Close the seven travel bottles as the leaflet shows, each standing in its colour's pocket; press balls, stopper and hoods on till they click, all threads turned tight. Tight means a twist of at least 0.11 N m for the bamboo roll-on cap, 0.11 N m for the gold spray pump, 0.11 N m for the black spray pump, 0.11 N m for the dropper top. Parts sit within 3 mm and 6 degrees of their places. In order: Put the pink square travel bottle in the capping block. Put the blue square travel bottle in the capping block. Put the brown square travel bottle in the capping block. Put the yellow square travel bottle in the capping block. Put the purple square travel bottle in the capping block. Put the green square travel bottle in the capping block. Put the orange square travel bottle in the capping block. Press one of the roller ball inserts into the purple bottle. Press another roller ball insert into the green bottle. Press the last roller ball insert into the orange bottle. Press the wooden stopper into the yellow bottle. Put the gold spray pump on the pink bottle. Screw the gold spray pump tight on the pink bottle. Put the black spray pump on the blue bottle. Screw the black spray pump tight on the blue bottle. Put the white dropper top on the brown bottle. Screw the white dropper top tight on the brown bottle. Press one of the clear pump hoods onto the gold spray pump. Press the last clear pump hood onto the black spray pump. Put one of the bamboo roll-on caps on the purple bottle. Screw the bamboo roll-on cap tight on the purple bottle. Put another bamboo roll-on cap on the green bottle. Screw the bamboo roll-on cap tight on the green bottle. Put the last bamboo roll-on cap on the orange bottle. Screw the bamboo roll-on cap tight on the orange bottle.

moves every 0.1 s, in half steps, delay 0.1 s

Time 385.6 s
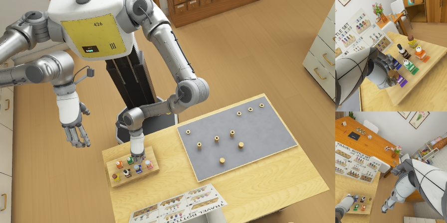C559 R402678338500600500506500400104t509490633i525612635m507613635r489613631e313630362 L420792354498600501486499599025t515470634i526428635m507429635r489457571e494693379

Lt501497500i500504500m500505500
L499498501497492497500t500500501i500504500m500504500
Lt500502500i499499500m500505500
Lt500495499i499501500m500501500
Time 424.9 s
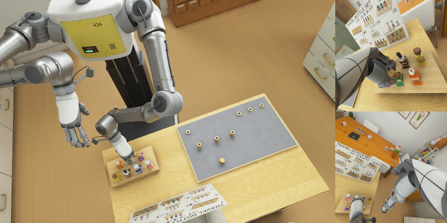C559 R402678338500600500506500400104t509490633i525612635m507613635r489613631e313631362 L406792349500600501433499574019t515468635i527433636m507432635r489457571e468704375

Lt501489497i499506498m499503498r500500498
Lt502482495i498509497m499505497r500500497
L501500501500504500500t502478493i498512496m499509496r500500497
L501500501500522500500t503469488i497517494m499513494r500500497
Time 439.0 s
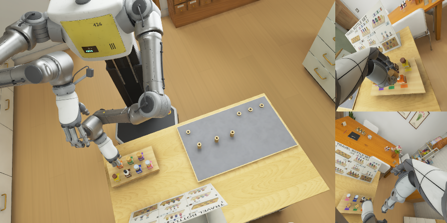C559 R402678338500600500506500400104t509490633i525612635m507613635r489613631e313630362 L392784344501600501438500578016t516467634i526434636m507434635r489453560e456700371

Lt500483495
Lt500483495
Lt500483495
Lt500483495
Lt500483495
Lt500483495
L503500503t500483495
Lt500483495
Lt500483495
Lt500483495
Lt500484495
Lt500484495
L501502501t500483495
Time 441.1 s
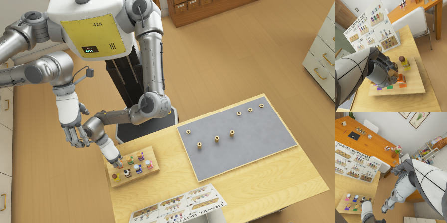C559 R402678338500600500506500400104t509490633i525612635m507613635r489613631e313630362 L392787344501600501438500578016t516467634i526434636m507434635r489453560e456702372

L501508501t499483495
L500508503t499483495
L500508503t499484495
L501508501t499484495
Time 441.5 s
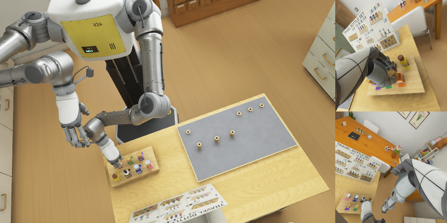C559 R402678338500600500506500400104t509490633i525612635m507613635r489613631e313630362 L392789344501600501438500578016t516467634i526434636m507434635r489453560e456703373

L503506503t499484495
Lt499483495
Lt499483495
L501500501t499483495
Lt499483495e497494497
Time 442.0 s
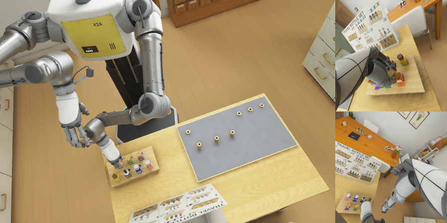C559 R402678338500600500506500400104t509490633i525612635m507613635r489613631e313630362 L392790344501600501438500578016t516467634i526435636m507434635r489453560e456704373

Lt499483495m500507497
Lt499483495
Lt499483495
L501500501500516500500t499483495
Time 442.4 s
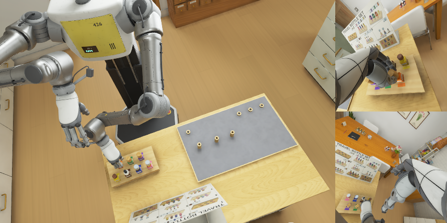C559 R402678338500600500506500400104t509490633i525612635m507613635r489613631e313630362 L392791344501600500438500578016t516467634i526435636m507434635r489453560e455703373

L501500501500546500500t499483495
L501500501500576500500t499483495e546456484
L501500501501600501500t499483495
L501500501501614501500t499483495e564434484
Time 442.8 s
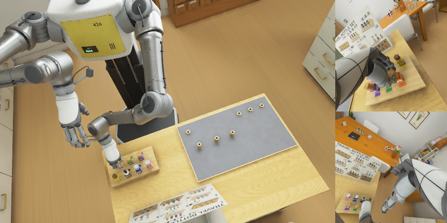C559 R402678338500600500506500400104t509490633i525612635m507613635r489613631e313630362 L392791344501600500463500593016t516467634i526435636m507434635r489453560e460699371

L503500503501618501500t499483495
L503500503501618501500t499483495e555440492
L501500501501618501500t499483495
L500498503501620501500t499483495
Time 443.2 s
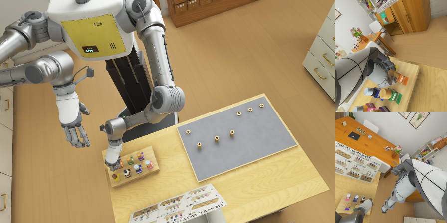C559 R402678338500600500506500400104t509490633i525612635m507613635r489613631e313630362 L392791344502600499541500591016t516467634i526435636m507435635r489453560e472686368

L503498503501620501500t499483495
L504500504501618501500t499483495
L503500503503618500500t499483495
L503500503503618500500t499483495
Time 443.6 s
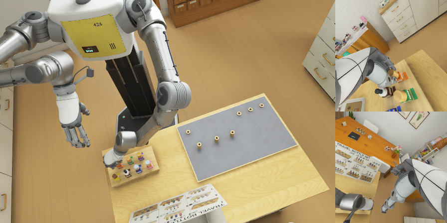C559 R402678338500600500505500400104t509490633i525612635m507613635r489613631e313630362 L392791344501600498595500530016t516467634i526435636m507434635r489453560e477681368

L501500501503618500500t498483495e434532494
L501500501503610500500t499492498i499505499m500504499
L500500503501594499500t500499500i500501500m500501500
L500498503501548499500t500501500i500499500m500499500
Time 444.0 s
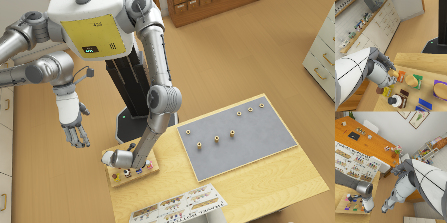C559 R402678338500600500505500400104t509490633i525612635m507613635r489613631e313630362 L392791344499600498587500451017t516467634i526434636m507434635r489453560e466685367

L500498503501486499500
L503500503501434499500t500500499i500499500m500499500
L504498504500402500500t500501500i500499500m500499500
L503496503500388500500t499504500i500495500m500495500
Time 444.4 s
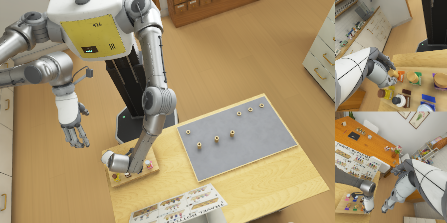C559 R401678338500600500506500400104t509490633i525612635m507613635r489613631e313630362 L392791344500600499587500450020t515469634i526433636m507433636r489453560e465686367

L500496503499382501500t499504500i499494499m500494499r500502505
L497496503499382501500t500502500m500496500
L497496503499382501500t500499500i500499500m500499500r500501506
L499496501499382501500r500501506
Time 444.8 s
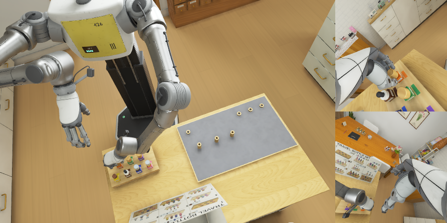C559 R402678338500600500506500400104t509490633i525612635m507613635r489613631e313630362 L392791344501600500596499529030t515473634i526427635m507427635r489455564e476681368

L499498501497382500500
L501498504497382497500r500501503e459540500
L500498506497384497500r500501502e445550503
L498498504497384497500e435558507
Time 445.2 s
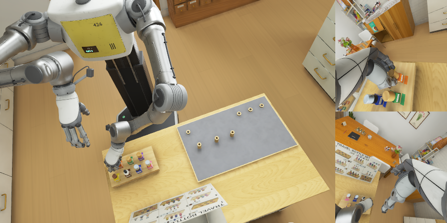C559 R402678338500600500506500400104t509490633i525612635m507613635r489613631e313630362 L392791344500600501542499591028t515472634i526428636m507427635r489456570e472685368

L498498504497382497500
L498498504499390496500t501496500i500504500m500504500e432562515
L500498506499406496500t501495500i499506500m500505500
L498498504499434496500t501495500i499506500m500505500
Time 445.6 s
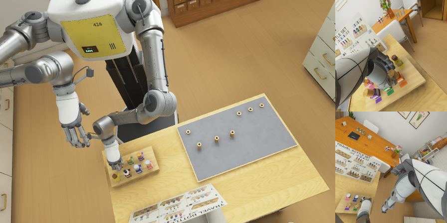C559 R402678338500600500506500400104t509490633i525612635m507613635r489613631e313630362 L392791344499600501463499593026t515471634i526429636m507428635r489457571e461697370

L498498504500468497500t500498500i500504500m500505500
L500498503t500501500i500501500m500505500
Li500500499m500505500
Lt501493498i499505498m500501499
